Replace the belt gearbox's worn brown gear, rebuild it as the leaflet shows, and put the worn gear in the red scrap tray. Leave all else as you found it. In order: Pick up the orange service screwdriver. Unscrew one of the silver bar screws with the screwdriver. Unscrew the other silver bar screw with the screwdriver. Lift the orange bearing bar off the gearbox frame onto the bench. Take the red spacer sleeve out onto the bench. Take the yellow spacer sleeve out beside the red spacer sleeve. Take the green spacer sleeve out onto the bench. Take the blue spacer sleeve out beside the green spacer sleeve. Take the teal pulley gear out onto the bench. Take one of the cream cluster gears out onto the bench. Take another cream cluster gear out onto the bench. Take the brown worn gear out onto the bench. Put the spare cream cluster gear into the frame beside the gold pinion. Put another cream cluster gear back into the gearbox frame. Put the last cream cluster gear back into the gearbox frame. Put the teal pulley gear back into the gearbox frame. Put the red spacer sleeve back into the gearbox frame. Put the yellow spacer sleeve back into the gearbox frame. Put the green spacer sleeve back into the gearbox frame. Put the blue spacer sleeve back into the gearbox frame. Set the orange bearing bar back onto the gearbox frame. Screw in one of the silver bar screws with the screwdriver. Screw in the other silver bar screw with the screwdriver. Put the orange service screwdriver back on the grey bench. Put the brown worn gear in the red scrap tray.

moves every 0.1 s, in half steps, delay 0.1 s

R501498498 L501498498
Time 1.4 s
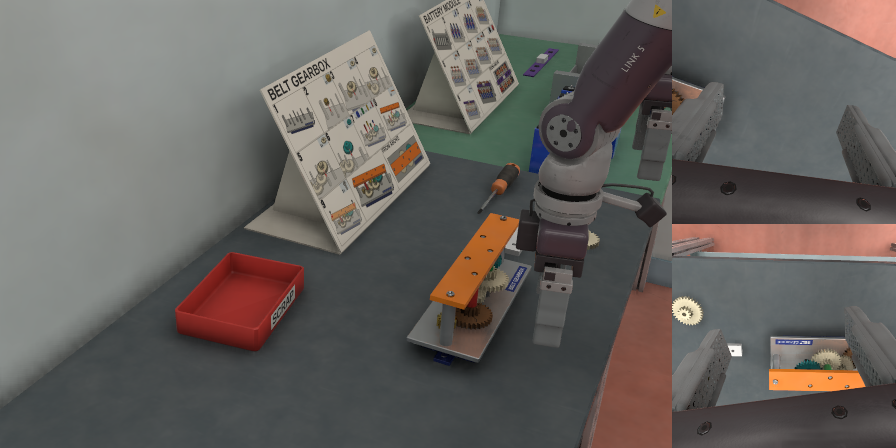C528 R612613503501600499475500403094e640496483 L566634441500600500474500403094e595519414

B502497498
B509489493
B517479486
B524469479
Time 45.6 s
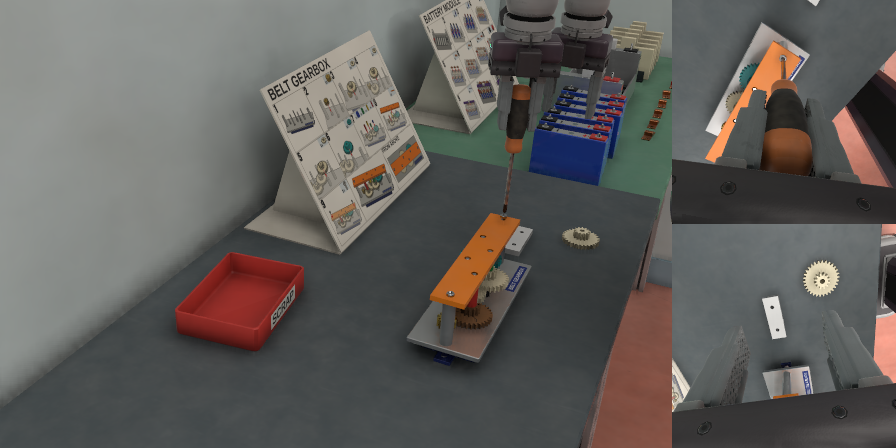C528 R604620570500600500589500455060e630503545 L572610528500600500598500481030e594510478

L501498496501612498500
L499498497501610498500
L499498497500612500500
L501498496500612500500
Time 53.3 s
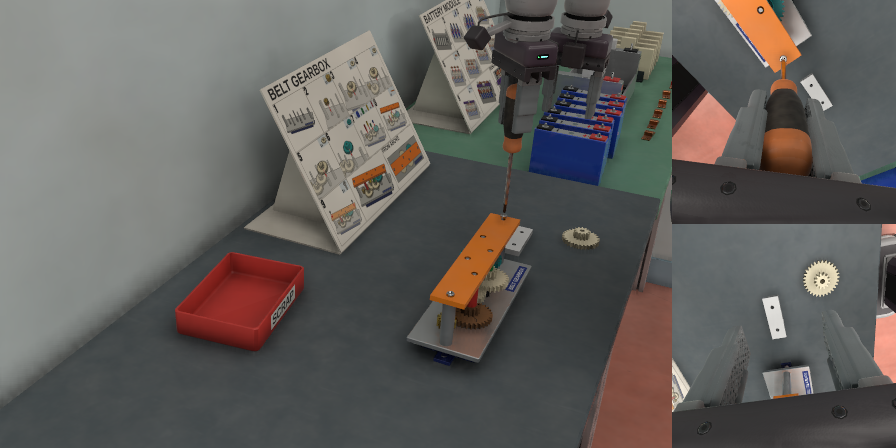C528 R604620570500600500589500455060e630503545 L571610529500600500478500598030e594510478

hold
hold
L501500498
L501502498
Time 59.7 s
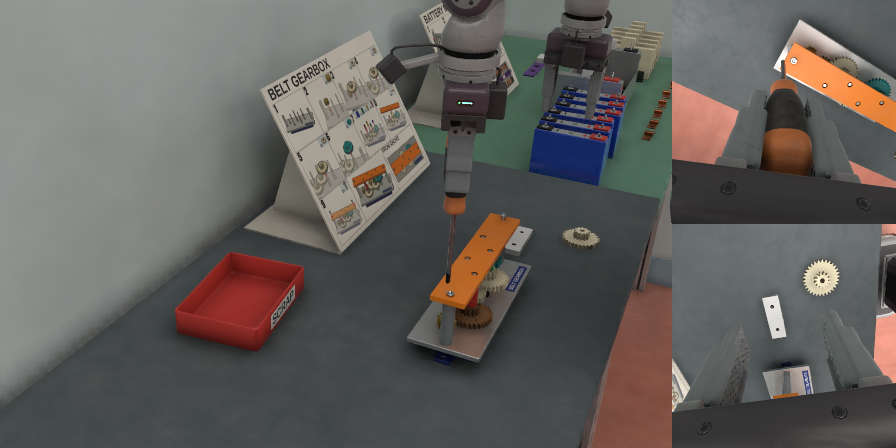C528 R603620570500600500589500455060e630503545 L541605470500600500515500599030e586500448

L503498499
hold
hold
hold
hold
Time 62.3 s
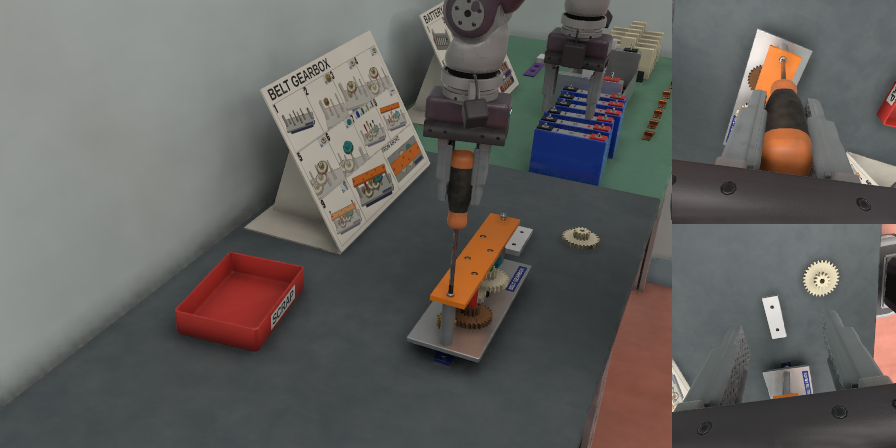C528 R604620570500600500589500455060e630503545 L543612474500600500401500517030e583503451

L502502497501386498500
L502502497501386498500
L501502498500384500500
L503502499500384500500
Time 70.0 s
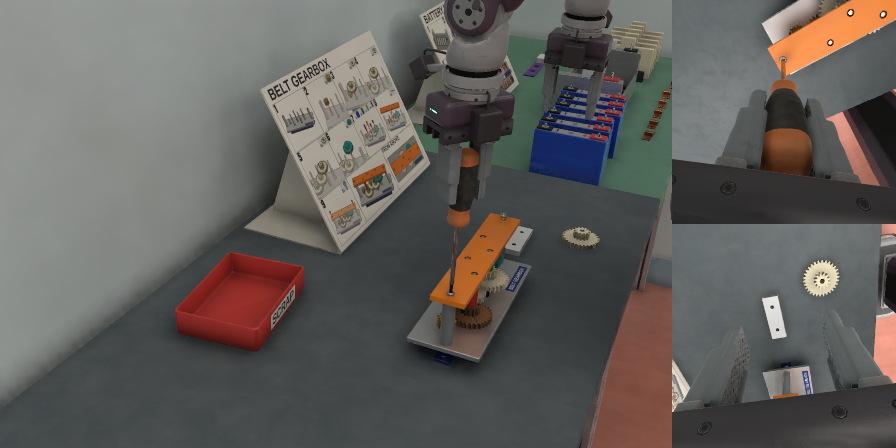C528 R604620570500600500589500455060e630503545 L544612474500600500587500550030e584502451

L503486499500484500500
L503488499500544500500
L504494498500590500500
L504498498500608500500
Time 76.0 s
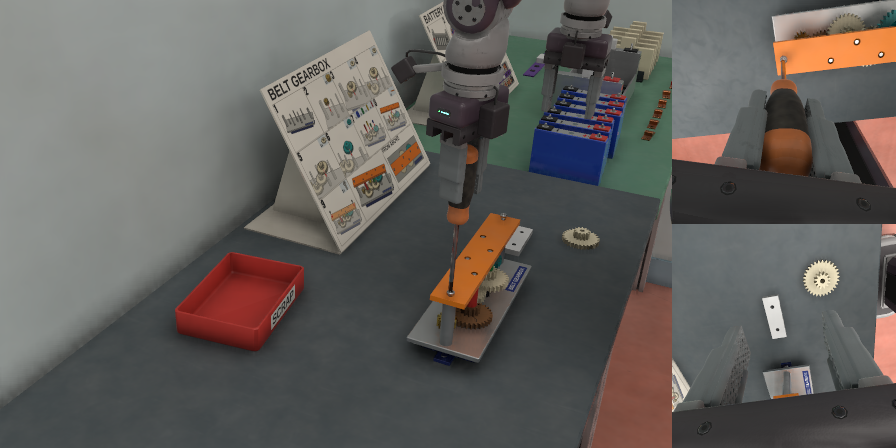C528 R603620570500600500589500455060e630503545 L543611474500600500571500570030e584502451

L504498498501608498500
L501498498501612498500
L501498498500610500500
L502498497500610500500
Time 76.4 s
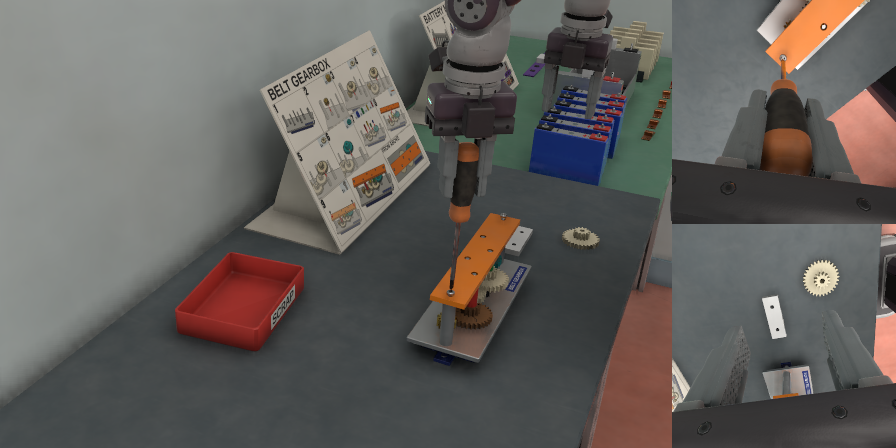C528 R604620570500600500589500455060e630503545 L544610474500600500600500501030e585501451

L502498497500612500500
L502498497500612500500
L502498497500612500500
L501498498500612500500
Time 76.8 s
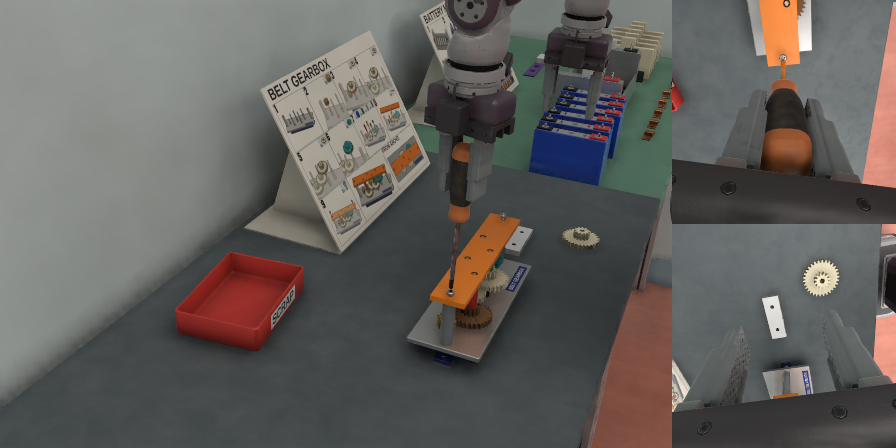C528 R604620570500600500589500455060e630503545 L544610473500600500565500424030e585501451

L499498497500612500500
L499498497498612499500
L501498498498610499500
L501498498500612500500
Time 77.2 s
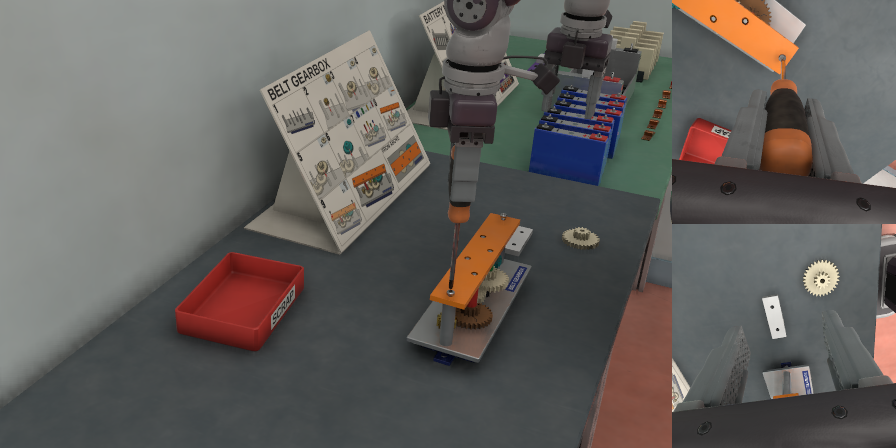C528 R604620570500600500589500455060e630503545 L543610473500600500485500401030e584501451

L501498498500612500500
L501498498500610500500
L501498498500612500500
L500498500500612500500
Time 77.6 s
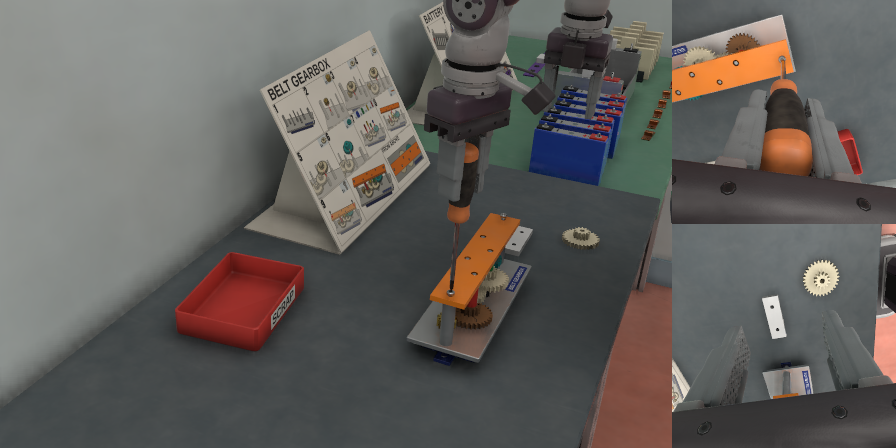C528 R604620570500600500589500455060e630503545 L543610473500600500415500447030e584501451

L500498500500610500500
L503498499500612500500
L503500499500612500500
L503500499500604500500
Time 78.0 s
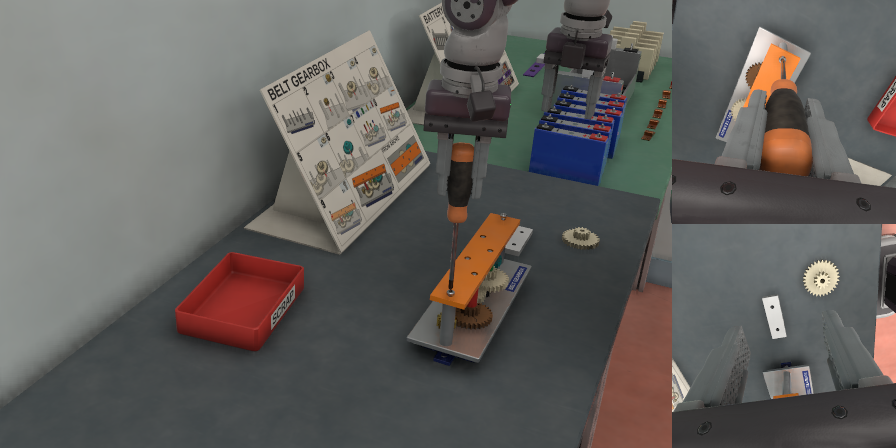C528 R603620570500600500589500455060e630503545 L543610474500600500405500531030e584502451

L501498498500564500500
L501498498
hold
L503498499500500500500
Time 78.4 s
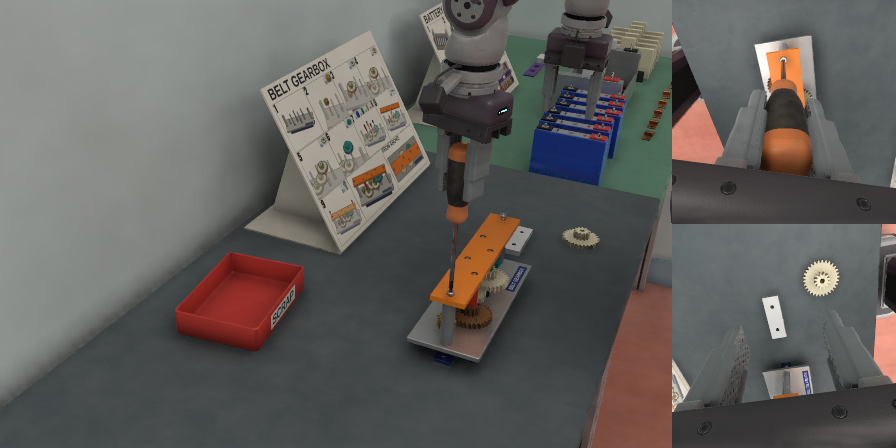C528 R604620570500600500589500455060e630503545 L543610474500600499431500573030e584502451

hold
L503500499501502498500
L503504499
L503506499
L503508499502492501500
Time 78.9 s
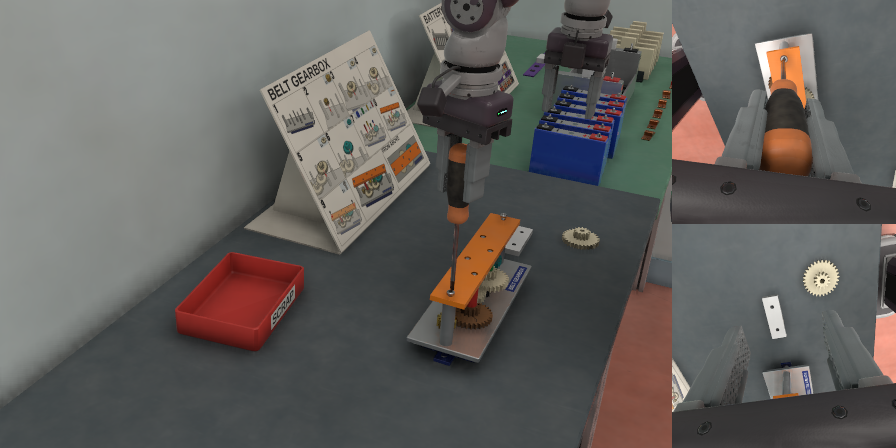C528 R604620570500600500589500455060e630503545 L543611474501600500432501573030e584502451

L503506499502452501500
L504502498500410500500
L502502497501392498500
Re499500502 L502502497501388498500e502508497
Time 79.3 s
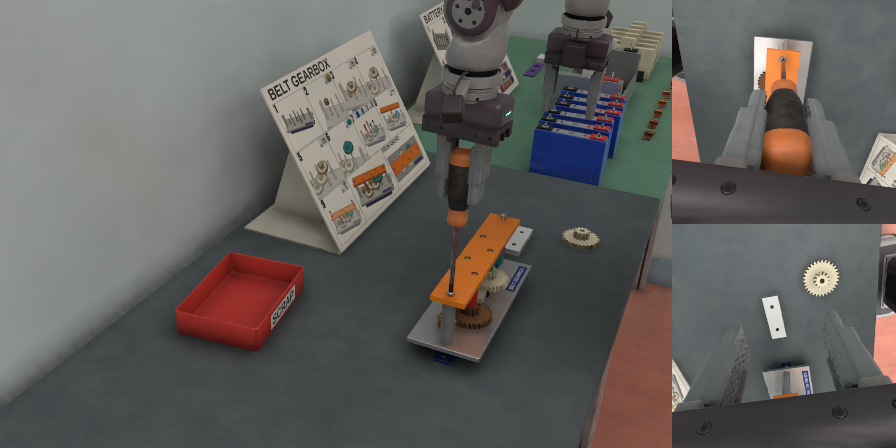C528 R604620570500600500589500455060e630503545 L543612474499600500411500545030e583502451

L501502498501386498500
L504502498500386500500
L504502498500386500500
L504502498501388498500
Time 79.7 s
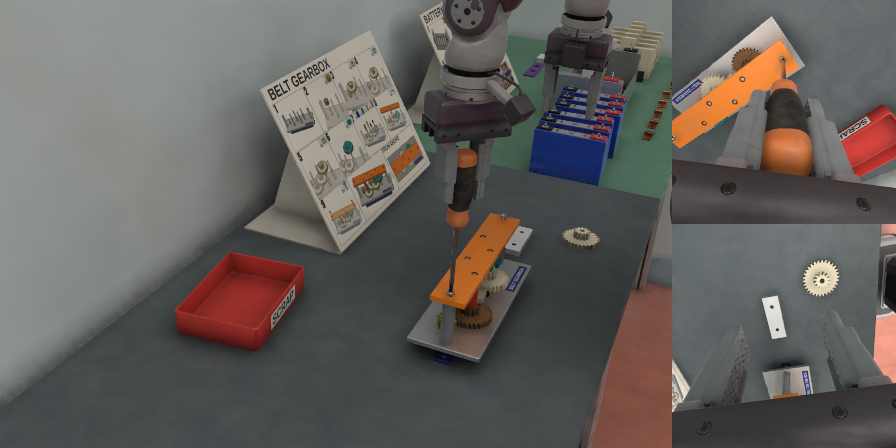C528 R604620570500600500589500455060e630503545 L543612474500600500408500461030e584503451

L504502498501386498500
L504502498501386498500
L503502499501388498500
L503502499500388500500
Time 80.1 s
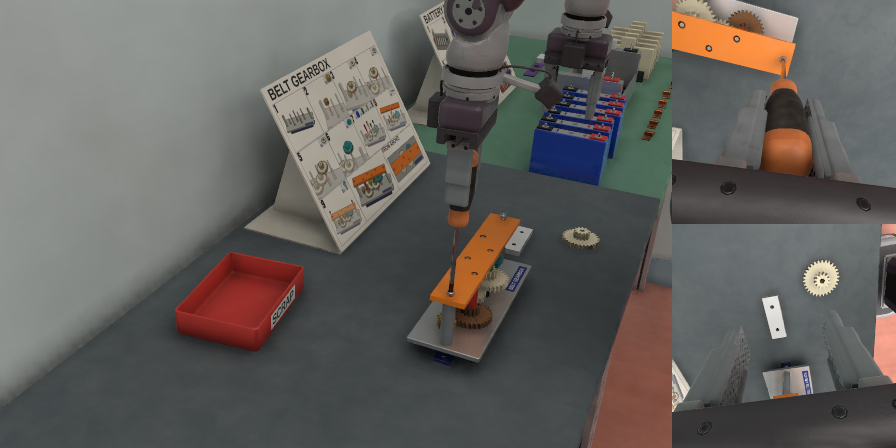C528 R604620570500600500589500455060e630503545 L543612473500600500471500404030e584503451

L503502499500386500500
L504502498502386501500
L504502498502388501500
L503502499501386498500
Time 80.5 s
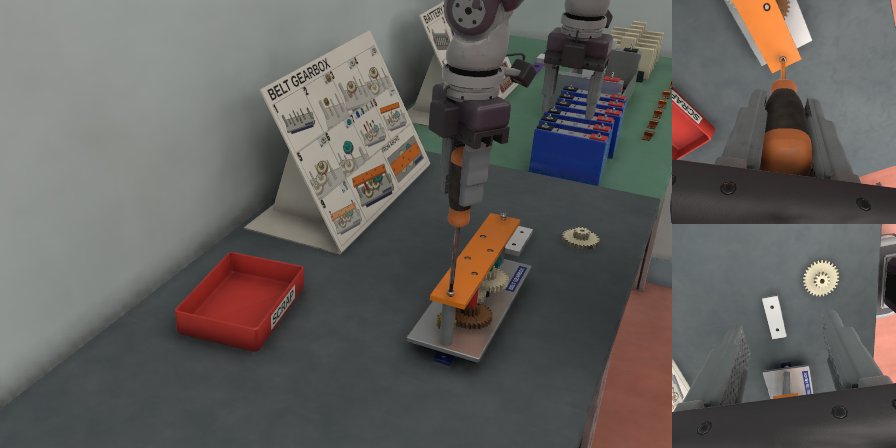C528 R604620570500600500589500455060e630503545 L544612474500600500553500415030e584503451

L501502498501386498500
L503502499500388500500
L503502499500388500500
L503502499500386500500
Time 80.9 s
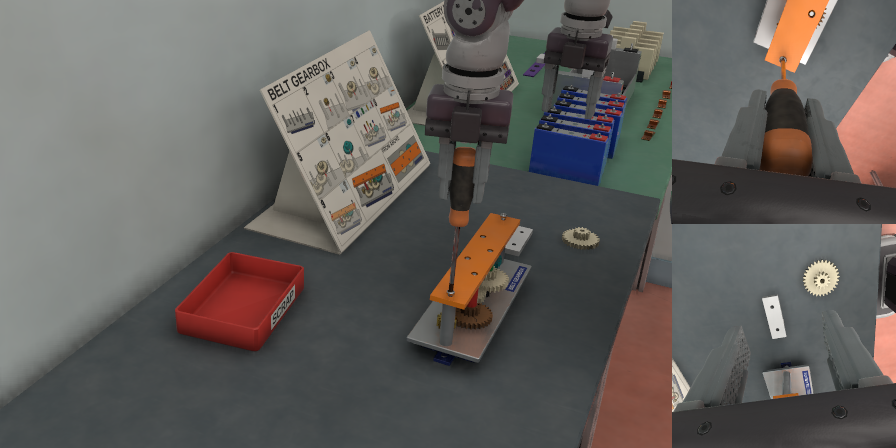C528 R604620570500600500589500455060e630503545 L544612474500600500599500486030e584503451

L501502498500386500500
L501500498500396500500
L501494498500436500500
L503486499500486500500
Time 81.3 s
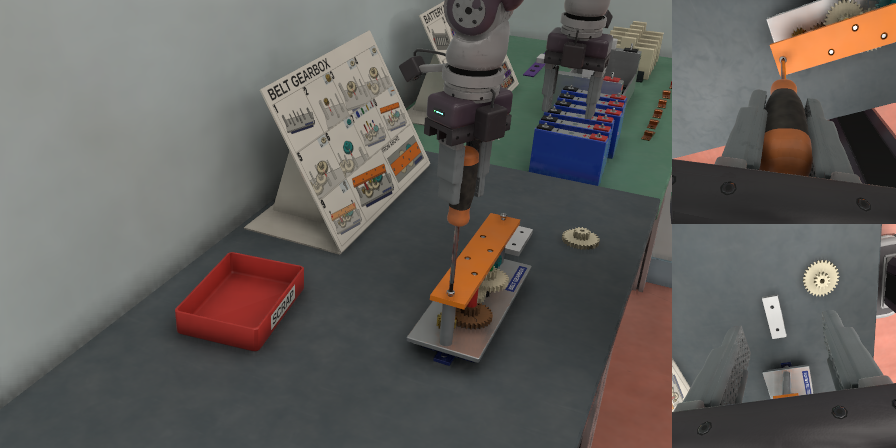C528 R604620570500600500589500455060e630503545 L543612474500600500576500565030e584503451

L503486499500544500500
L504494498500590500500
L502498497501608498500
L502498497501610498500
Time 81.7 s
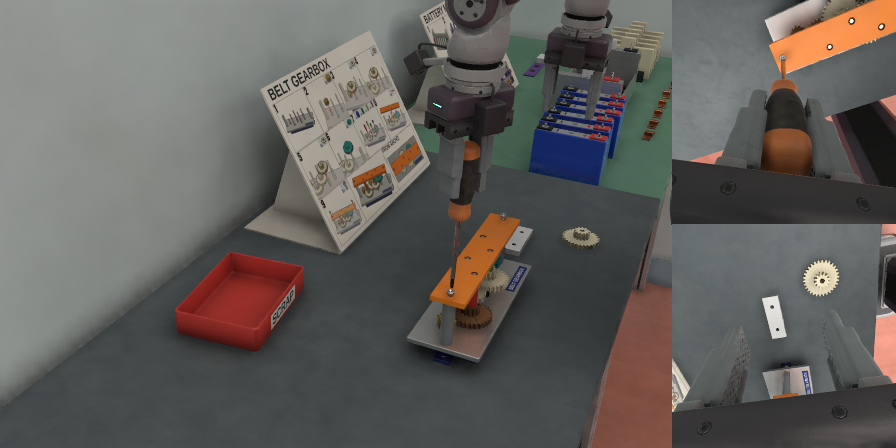C528 R604620570500600500589500455060e630503545 L544610474500600500591500542030e585502451

L501498498502610501500
L502498497502610501500
L502498497500610500500
L502498497500612500500
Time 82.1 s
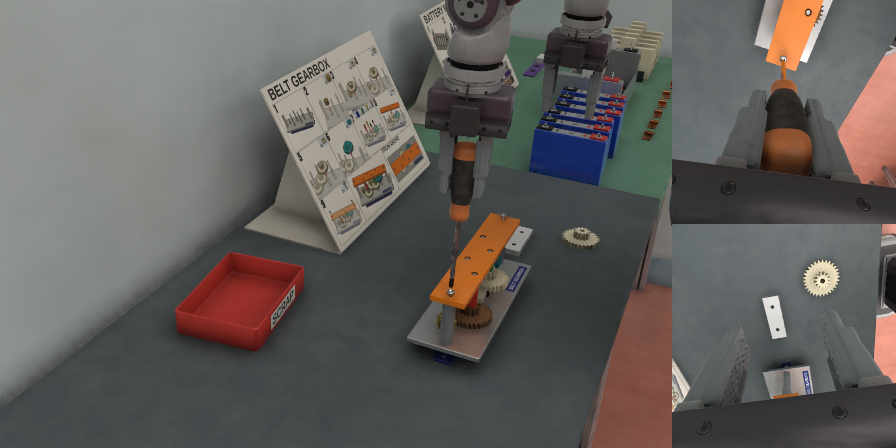C528 R603620570500600500589500455060e630503545 L544610474500600500591500459030e585502450

L501498498500612500500
L501498498500612500500
L501498498500612500500
L501498496500612500500
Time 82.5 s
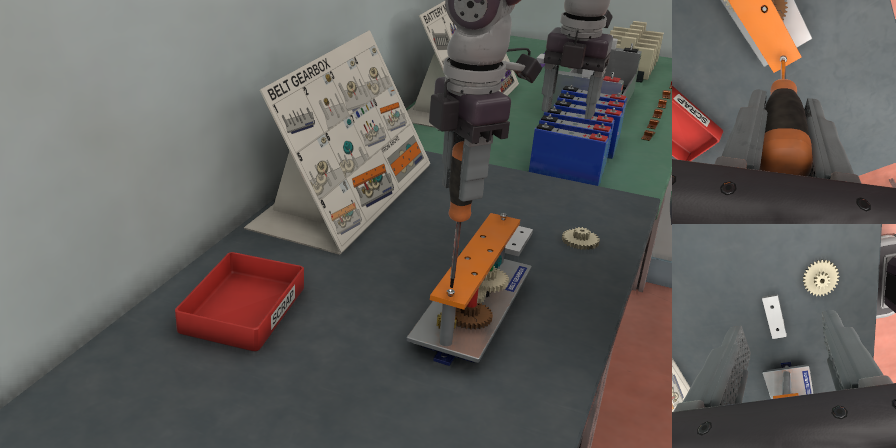C528 R604620570500600500589500455060e630503545 L544610474500600500528500404030e585502450

L499498497500612500500
L501498498500612500500
L501500498500612500500
L500500500500612500500
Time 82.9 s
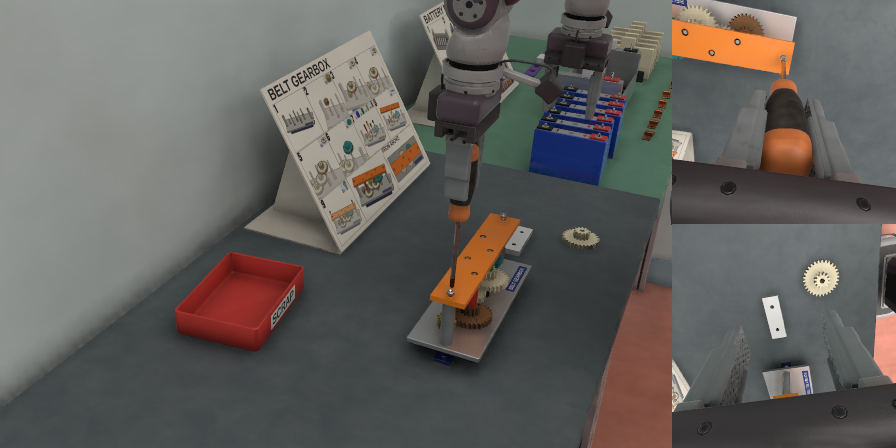C528 R604620570500600500589500455060e630503545 L543610473500600500445500417030e585502450

L500498500500610500500
L501498498500610500500
L503498499502612501500
L503498499502612501500
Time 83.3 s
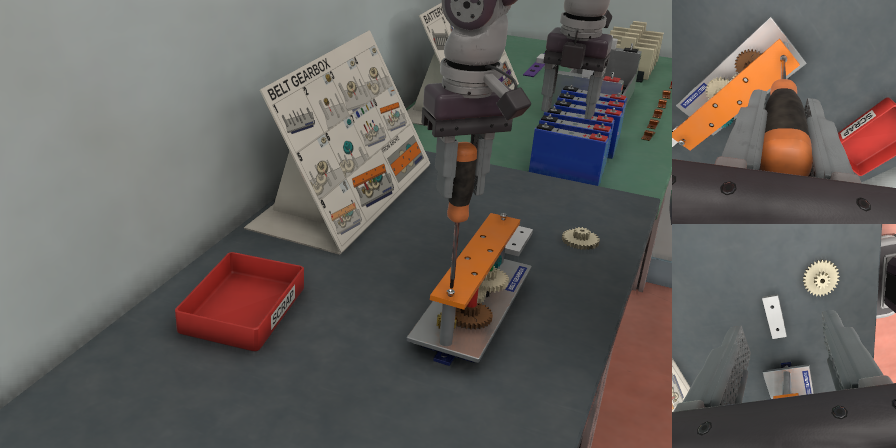C528 R604620570500600500589500455060e630503545 L543610474501600500401501488030e585502451

L503498499500612500500
L502500501500604500500
L500500500502564501500
hold
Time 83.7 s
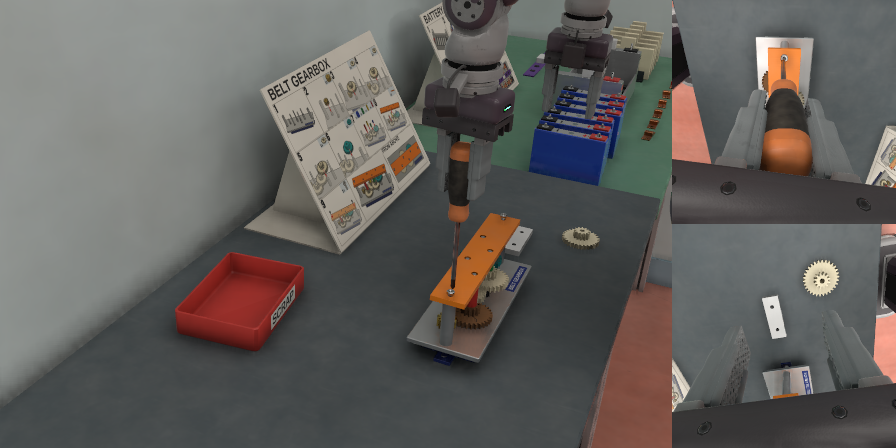C528 R604620570500600500589500455060e630503545 L543610474501600500425500566030e585502451

L502498497500502500500
hold
hold
hold
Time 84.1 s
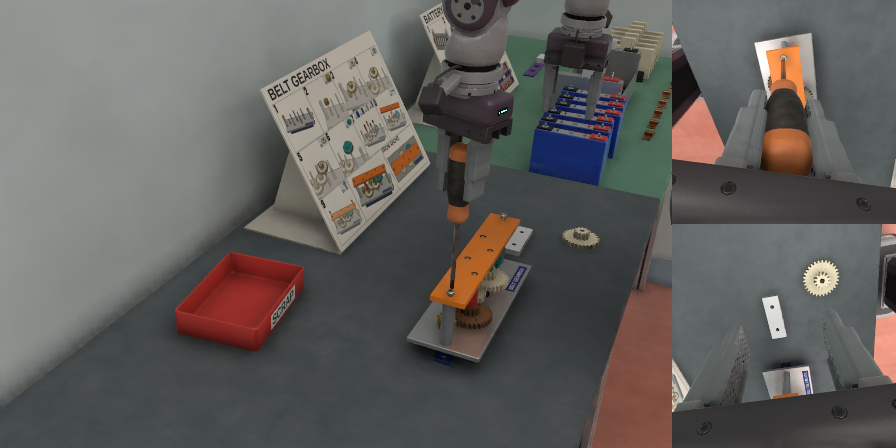C528 R604620570500600500589500455060e630503545 L543610474500600500432500573030e585502451

L501500498
L502506497
L504510498500492500500
L504506498499452502500
L504502498498410499500
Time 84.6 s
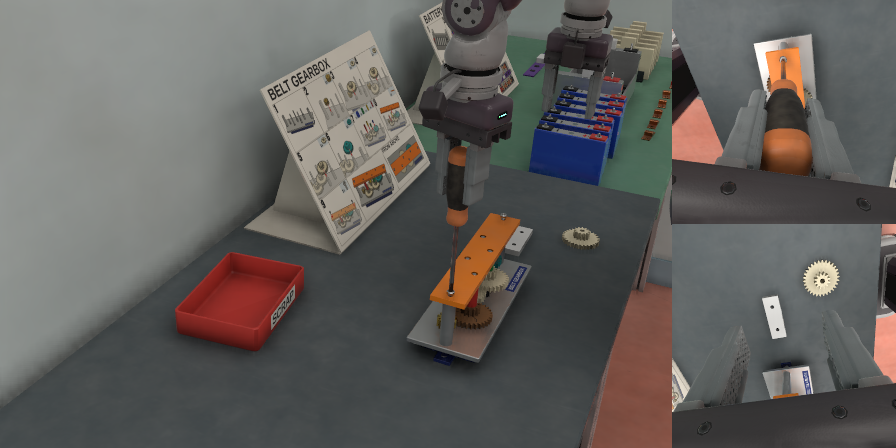C528 R604620570500600500589500455060e630503545 L543612474500600500430500571030e584503451

L502502497501392498500
L502502497501388498500
L502502497501388498500
L502502497498386499500
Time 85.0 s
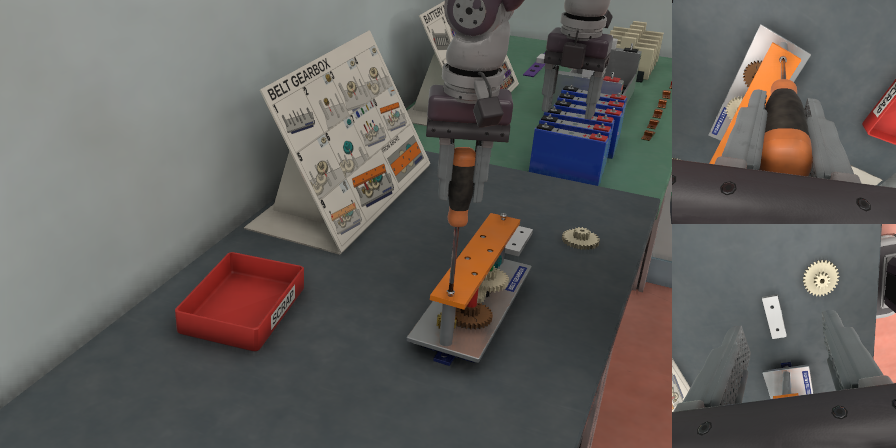C528 R604620570500600500589500455060e630503545 L543612474499600500400499503030e584503451

L504502498498388499500
L504502498500388500500
L504502498501386498500
L502502497501386498500
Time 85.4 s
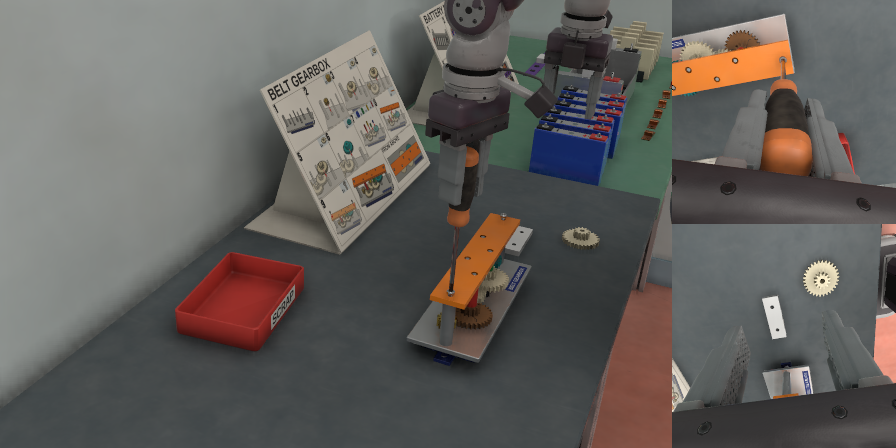C528 R604620570500600500589500455060e630503545 L543612474499600499433499426030e584503451

L504502498500386500500
L504500498500388500500
L504500498500388500500
L502500497500388500500
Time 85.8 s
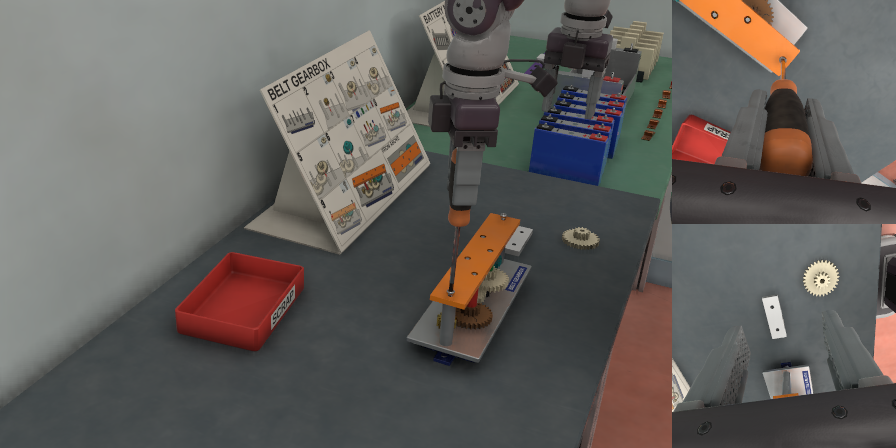C528 R604620570500600500589500455060e630503545 L544612474500600499513500401030e584502451

L502500497500388500500
L504500498500388500500
L503500499500390500500
L503500499500388500500
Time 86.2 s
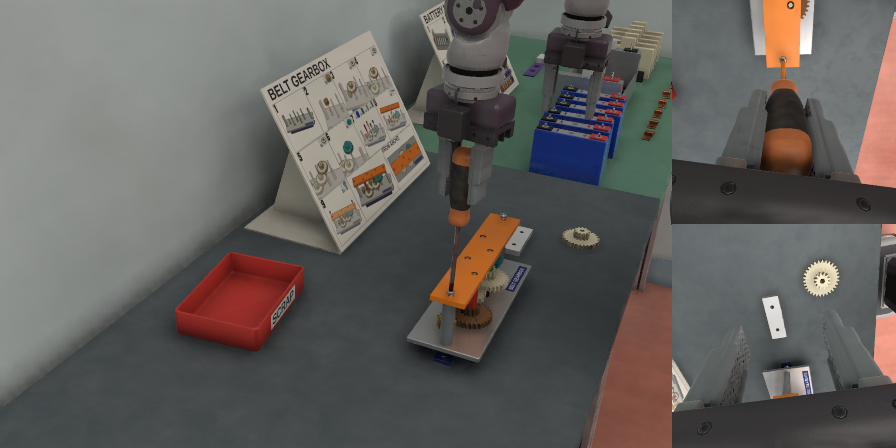C528 R604620570500600500589500455060e630503545 L544612474500600500584500447030e584502451

L501500498500388500500
L501500498500388500500
L501500498500388500500
L501500498498396499500
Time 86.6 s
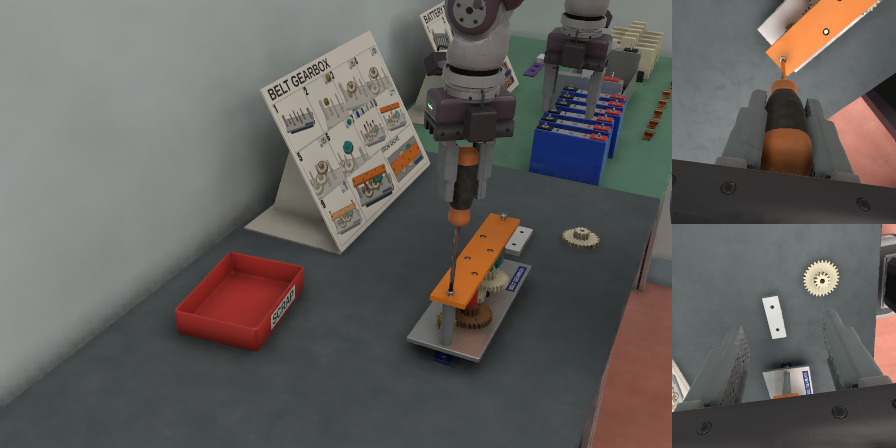C528 R604620570500600500589500455060e630503545 L544611474500600500595500530030e584502451

L503492499498436499500
L504486498500486500500
L504488498500546500500
L504494498500590500500
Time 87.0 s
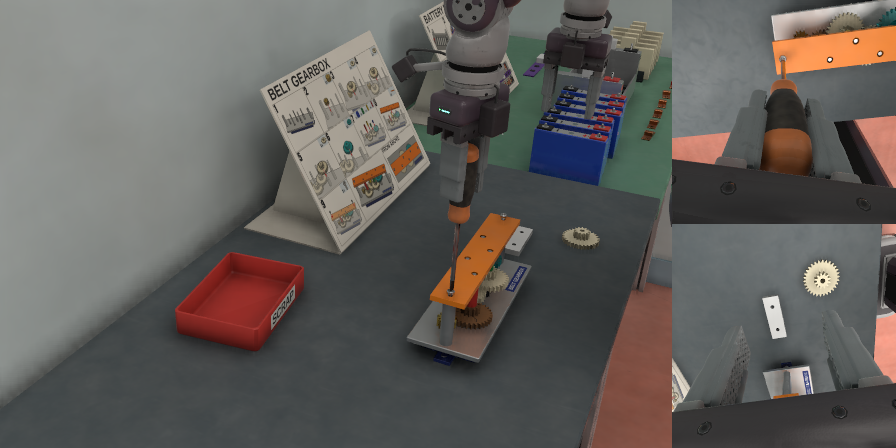C528 R603620570500600500589500455060e630503545 L544610474500600500571500570030e585502451

L501498498500608500500
L501498498500610500500
L502498497501612498500
L502498497501612498500
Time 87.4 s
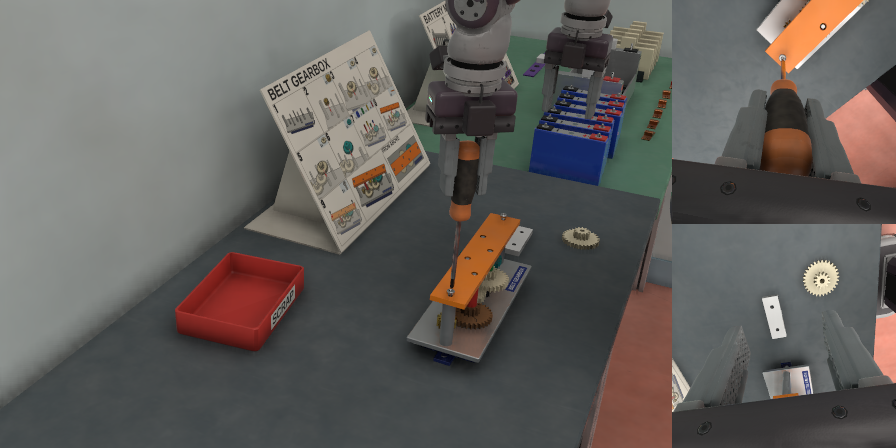C528 R604620570500600500589500455060e630503545 L544610474500600500600500501030e585502451

L502498497500612500500
L502498497500610500500
L501498498501610498500
L499498497501610498500
